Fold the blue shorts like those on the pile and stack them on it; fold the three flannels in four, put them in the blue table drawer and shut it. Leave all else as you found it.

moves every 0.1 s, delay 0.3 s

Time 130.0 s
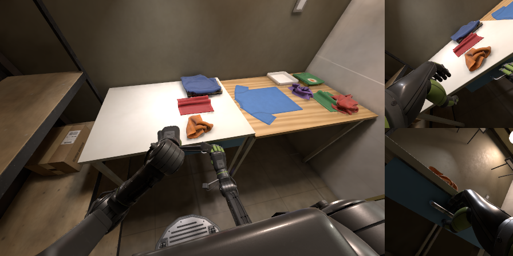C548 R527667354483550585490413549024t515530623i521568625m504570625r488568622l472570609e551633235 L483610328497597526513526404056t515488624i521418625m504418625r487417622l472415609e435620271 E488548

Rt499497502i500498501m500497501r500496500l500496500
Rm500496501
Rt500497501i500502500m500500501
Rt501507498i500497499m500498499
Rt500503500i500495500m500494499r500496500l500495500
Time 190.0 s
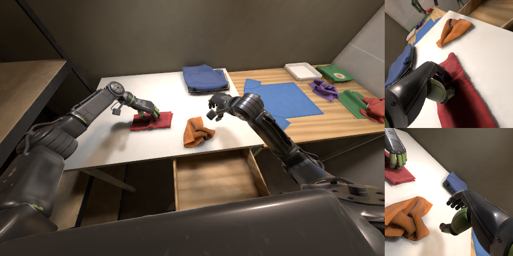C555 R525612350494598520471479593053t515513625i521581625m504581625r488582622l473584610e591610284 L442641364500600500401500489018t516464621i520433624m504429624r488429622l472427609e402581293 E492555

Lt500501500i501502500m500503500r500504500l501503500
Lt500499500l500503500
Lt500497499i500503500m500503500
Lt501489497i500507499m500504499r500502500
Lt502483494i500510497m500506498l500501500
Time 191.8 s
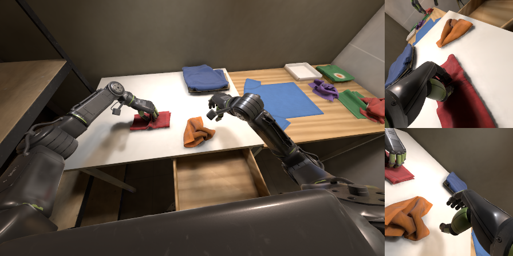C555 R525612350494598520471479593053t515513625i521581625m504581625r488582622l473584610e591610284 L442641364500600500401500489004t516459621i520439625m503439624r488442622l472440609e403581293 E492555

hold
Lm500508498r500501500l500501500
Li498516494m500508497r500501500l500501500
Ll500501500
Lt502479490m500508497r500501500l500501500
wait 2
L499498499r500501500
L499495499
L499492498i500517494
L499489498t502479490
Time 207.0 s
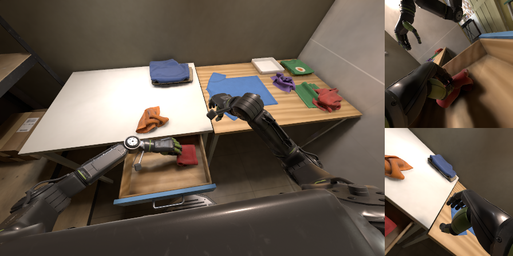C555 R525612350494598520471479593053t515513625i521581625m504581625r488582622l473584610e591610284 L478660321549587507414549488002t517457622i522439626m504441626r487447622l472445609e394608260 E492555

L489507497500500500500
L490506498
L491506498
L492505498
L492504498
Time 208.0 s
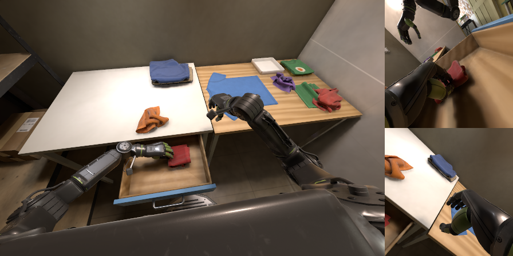C555 R526612350494598520471479593053t515513625i521581625m504581625r488582622l473584610e591610284 L467668320550587507414550488002t517457622i522439626m504441626r487447622l472445609e394610255 E492555

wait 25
L500499499t501481491i498518493
L499498499t500493497i499510496m500503498r500495500l500495500
L498498499t499509502i500499499m500496500r500490500l500492500
L499498499t498513502i500498499r500490500l500492500
L499498499t498518502i500492499m500492499r500492500l500490500
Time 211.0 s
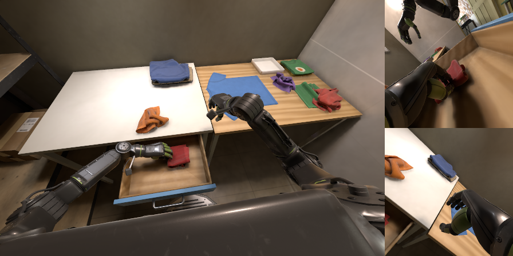C555 R525612350494598520471479593053t515513625i521581625m504581625r488582622l473584610e591610284 L466669320549587507414550488002t517457622i521439626m504440626r487447622l472445609e394610255 E492555

L499497499i500494500m500495500r500495500
L499497499i500494500m500494500r500493500l500492500
L499498499t500504500i500496500m500495500r500493500l500493500
L499498499
L498497499t500503500i500496500m500496500r500495500l500496500
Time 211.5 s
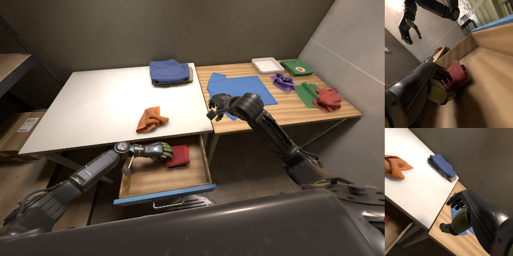C555 R526612350494598520471479593053t515513625i521581625m504581625r488582622l473584610e591610284 L465668320549587507414550488029t515476624i521432625m504432625r487434622l472431609e393609255 E492555

hold
L498498499t500504500i500496500m500496500r500496500l500496500
L498498499
L498498499t501504500i500496500m500496500r500496500l500496500
L499498499
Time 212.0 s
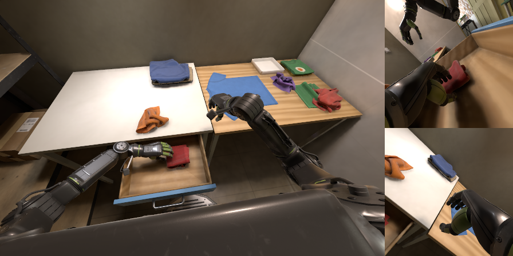C555 R526612350494598520471479593053t515513625i521581625m504581625r488582622l473584610e591610284 L464667319549587507414550488040t514481624i521425625m504425625r487425622l472423609e392609254 E492555

L499498499t500502500
hold
hold
hold
L498496499
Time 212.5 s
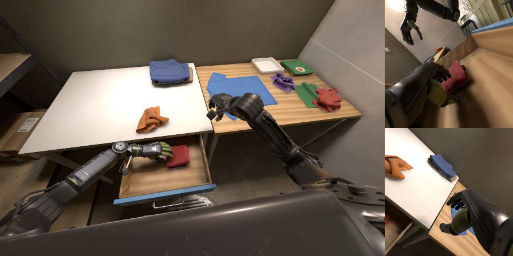C555 R526612350494598520471479593053t515513625i521581625m504581625r488582622l473584610e591610284 L464667319549587507414550488048t515485624i521422625m504421625r487421622l472419610e392608254 E492555

L496492499500500501500
L495489499500500502500e490490501
L495488498500500503500
L494486498499500504500
L493484499499500504500
L493482498499499504500
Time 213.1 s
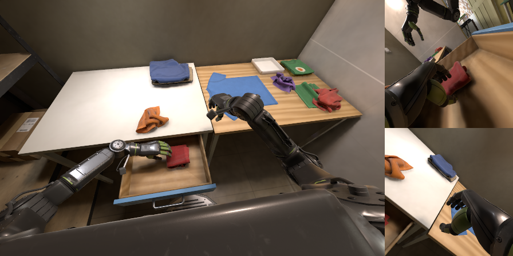C555 R526612350494598520471479593053t515513625i521581625m504581625r488582622l473584610e591610284 L462663319547588507413548488048t515485624i521422625m504421625r487421622l472419610e389606254 E492555

L493481498499497504500
L493480497499496505500
L494480497499495506500
L494479497499495505500
L495480497499495505500
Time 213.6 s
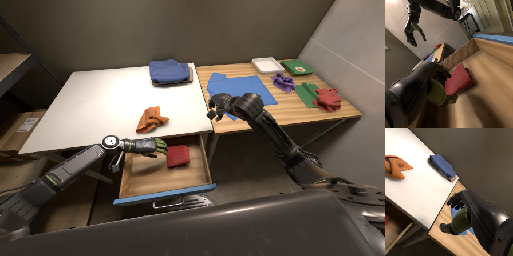C555 R526612350494598520471479593053t515513625i521581625m504581625r488582622l473584610e591610284 L458654319540591507410541484048t515485624i521422625m504421625r487421622l472419610e383599253 E492555

L495481497499496505500
L496482497499496504500
L497484498499496504500
L497486498499497504500
L498488498499498503500
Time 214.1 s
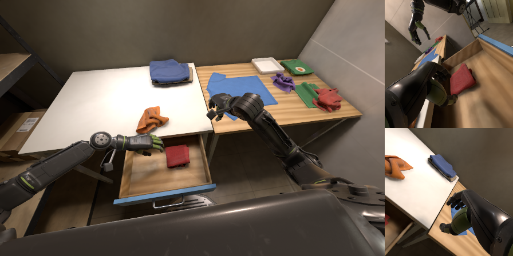C555 R526612350494598520471479593053t515513625i521581625m504581625r488582622l473584610e591610284 L454643317530595508408531474048t515485624i521422625m504421625r487421622l472419610e375588251 E492555

L499491498499498502500e496491500
L500495499e497493501
L500497499
hold
hold
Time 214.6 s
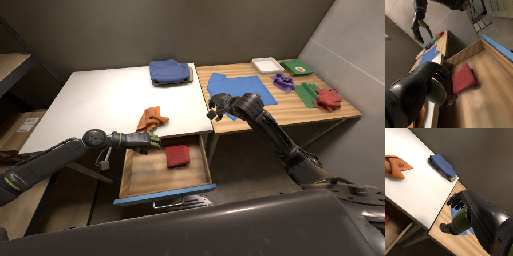C555 R526612350494598520471479593053t515513625i521581625m504581625r488582622l473584610e591610284 L453638317525597508408526470048t515485624i521422625m504421625r487421622l472419610e373584250 E492555

B500501500
L501500499 B504509501
B512522503
B518533505
B519536506
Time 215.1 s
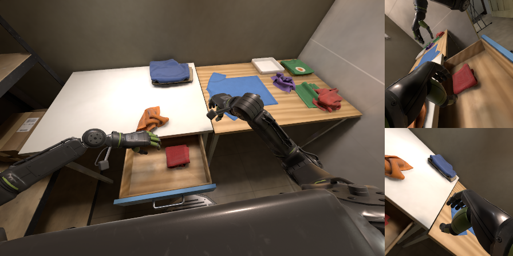C555 R525612350494598520471479593053t515513625i521581625m504581625r488582622l473584610e591610284 L452638317525597508408526470048t515485624i521422625m504421625r487421622l472419610e373583251 E492555

B515530505
B508516503
L507496496501500501500
hold
hold
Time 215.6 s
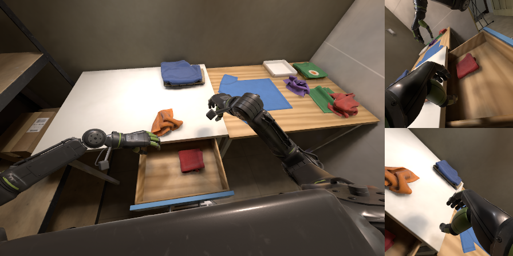C555 R527612350495598520470480593053t515513625i521581625m504581625r488582622l473584610e595610283 L454639316526596507408527470048t515485624i521422625m504421625r487421622l472419610e377583249 E492555

hold
hold
hold
hold
hold
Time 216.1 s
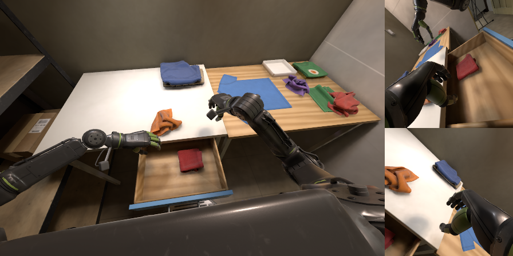C555 R525612350494598520471479593053t515513625i521581625m504581625r488582622l473584610e591610284 L452638317524597508408526470048t515485624i521422625m504421625r487421622l472419610e373583251 E492555

hold
R499499500 L501496501500498500500r500501500
R495499502 L500494503500495499500t500498500l500501500
R493499503 L500493504501493499500t500499500i500501500m500501500
R492499503499500500500m500499500r500499500 L501492504501493500500t500499500
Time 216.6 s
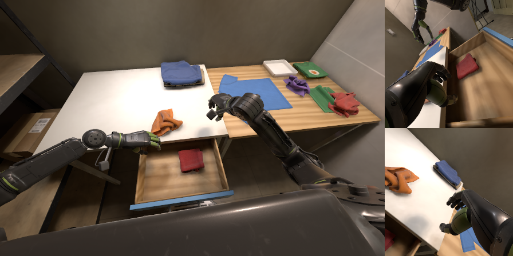C555 R525612350494598520471479593053t515513625i521581625m504581625r488582622l473584610e591610284 L452637317525597508409526469048t515485624i521422625m504421625r487421622l472419610e373583251 E492555

R492499504 L502490504501492500500
R491499504t500501500i500499500l500499500 L502489505501491499500r500501500
R490499504 L502489505501490499500i500501500m500501500
R489499505500500500500r500499500 L501489506501488499500i499500500r500501500l500501500
R488500506499500499500m500499500 L501489506501487499500t500495500i500502500m500501500
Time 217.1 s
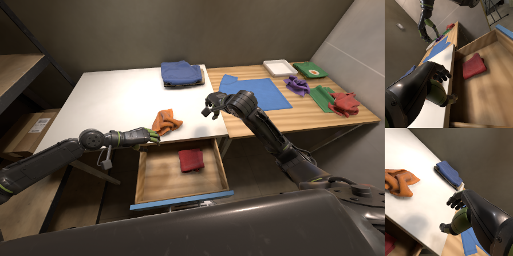C555 R521612353494598519471480593053t515513625i521581625m504581625r488581622l473583610e586611288 L453633320525596513415528456046t515484624i521422625m504422625r487422622l472420609e372580249 E492555

R488500506t500501500r500499500l500499500 L502488506501487499500t500500501i500499500r500502500l500502500
R487500506t500506500i500497500m500498500 L503488506501487499500t500496500i500502500m500502500
R486500506499500500500t500501500i500499500m500499500r500499500 L503489506502486499500t500500499i500500501m501500500
R486500507 L503491506502485498500t500495499i500503500m500501500
R485499507t500499500i499500500r500499500l499499499 L503493506501484498500t500499500i500501500r500501500l500501500
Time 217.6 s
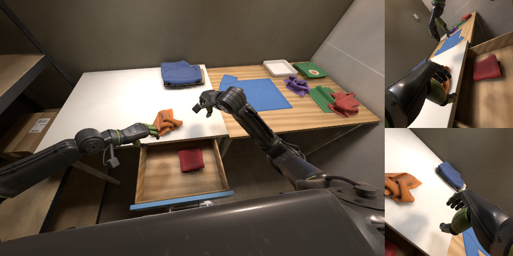C555 R515612356495598518470481594051t515514625i521580625m504580625r488580622l473582610e581611292 L454628323523595520426530440044t515482625i521423625m504423625r487424622l472422609e371579248 E492555

R484500507500500500500i500499500m500499500 L504495506502483499500t500496500i500502500m500502500
R484500507499500500500t500501500i500499500r500499500l500499500 L504496506503483499500t500501500m500501500r500502500l500502500
R484501507 L504498505504483499500t500502500m500501500
R485500507499501500500t500501500i500499500r500498500l500499500 L505499504506483499500t500501500i500501500
R484501507m500499500r500499500 L506499503507483499500t500501500m500501500
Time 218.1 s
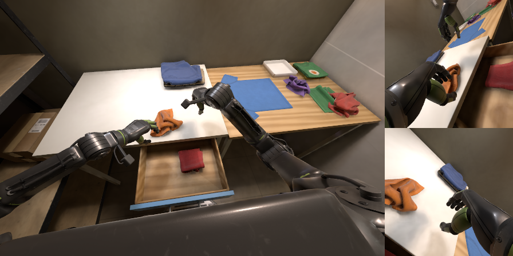C555 R506613360495599516470483594048t515515625i521578625m504578625r488579622l472581609e573610297 L455624327519594529447534422037t515477624i521426626m504425625r487425622l472423609e374587246 E492555

R483501508499500500500r500499500l500499500 L506500503506483499500i500502500r500501500l501501500
R484501507t500505500i500497500m500499500 L507500503506484500500t500496500i500504500m500501500
R484501507t500501500i500499500r500499500l500499500 L507500504506484500500t500499500i500501500m500502500r500501500l500502500e529530499
R484502507499500499500m500499500e490490511 L507500503506483500500t500497500i500502499e532529499
R484502507498500499500t500499500r500499500e493485514 L507500502506483500500t500501500i500500499m500499500r500501500
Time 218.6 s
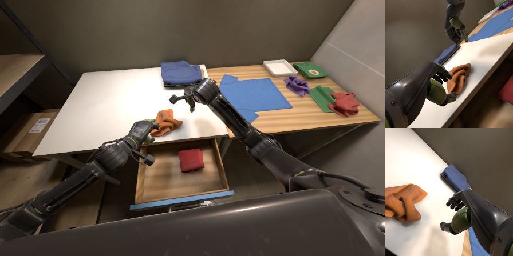C555 R496614365496599514471486595044t515517625i521577625m504577625r488578622l473579609e562608302 L458624330509589544478545413036t515479624i521428626m504427625r488427622l473425609e388607243 E492555

R485502508498501500500e489488511 L506500502506484499500t500500501m500501500
R485503507497501500500i500499500m500499500r500499500 L505500503506485499500t500501500i500499500m500501500r500501500l500501500
R485504506498500499500 L504500503506485500500t500496499i500501500r500501500
R485505506498500499500t500502500l500499500 L504501502506485500500t500499500i500498501
R486505506498500500500t500501500 L503502502506486501500t500496500i500500501m500501500
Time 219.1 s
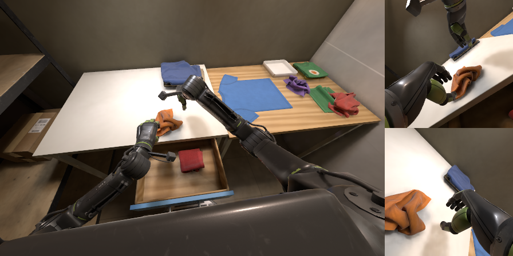C555 R487616369497599510472489595043t515518625i521576625m504576625r488577622l473579609e557604306 L460625332497585553503553415034t515478625i521429625m504428625r488428622l472426609e402619242 E492555

R487505505498500500500 L503502502506487503500t500492499i500503500m500502500
R488505505498500499500 L503504502507488503500t500501500i500502500m500501500
R488504505r500499500 L502506501507489503500r500501500l500501500
R489505504499501500500 L501507501506489503500
R489505503498501500500 L502508501505490503500e515504504
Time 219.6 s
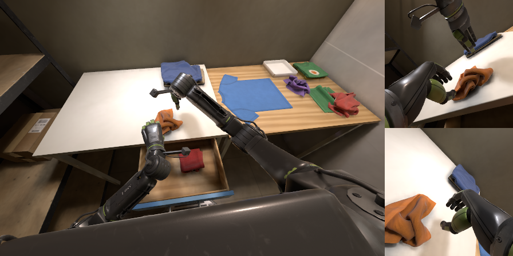C555 R479619373499600505471495596041t515519625i521575625m504575625r488576622l473578609e547600309 L461626334478577560525564427026t515471624i521431625m504430625r488429622l472427609e421628240 E492555

R491504504498500499500 L503508501505492503500
R491504504i500499500m500499500l500499500 L502507501505492502500t500499500i500501500
R492504503499500500500 L501507501505492502500t500500501i500500499m500501500
R493503502 L501507501504493502500t500500501i500500499
R495502502499500500500e496494503 L501506501503494502500t500501500i500499500
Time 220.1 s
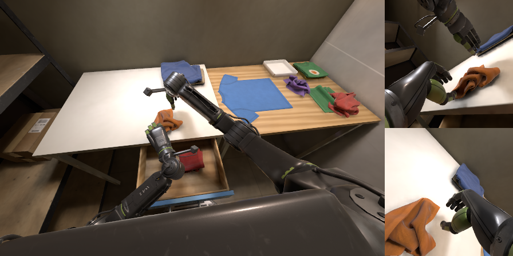C555 R473622376500600502472498596041t515519625i521575625m504575625r488575622l473578609e541598310 L461630336465570563533572439031t515476624i521430626m504430625r488430622l472428609e428630240 E492555

R496501501e498493504 L501504500503496501500t500500499
R498500500e499496502
Re499499501 L501500499500499500500
R500499499 Li500501500
hold
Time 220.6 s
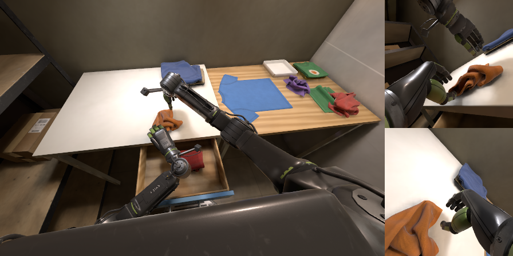C555 R470624377500600500472500596040t515519625i521574625m504574625r488575622l473577609e538595311 L461634336456564563537577448030t515476624i521430625m504431625r488430622l472428609e434631242 E492555

L500499500
L499500501
L497501502
L496501503
L495502504
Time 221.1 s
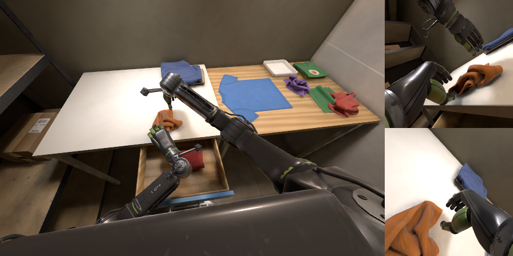C555 R470624377500600500472500596040t515519625i521574625m504574625r488575622l473577609e538595311 L461634336456564563537577447030t515476624i521431625m504431625r488430622l472428609e435631242 E492555

L495502505
L495502505
L494501506
L494500507
L494500507
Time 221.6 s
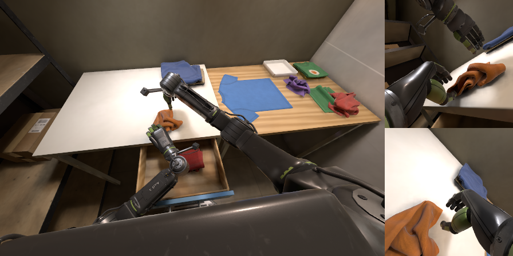C555 R470624377500600500472500596040t515519625i521574625m504574625r488575622l473577609e538595311 L459635339456564562537576447030t515476624i521431625m504431625r488430622l472428609e434630243 E492555

L494500507
L494499508
L495499507
L495499506
L496499506
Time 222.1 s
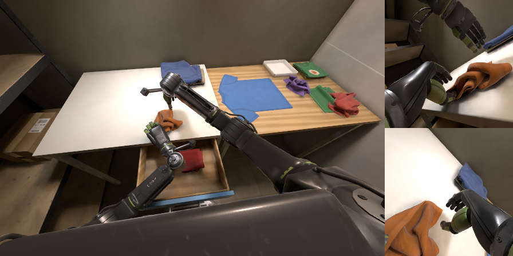C555 R470624377500600500472500596040t515519625i521574625m504574625r488575622l473577609e538595311 L455636344456564563537576447030t515476624i521431625m504431625r488430622l472428609e432630245 E492555

L497499505
L498499503
hold
hold
hold
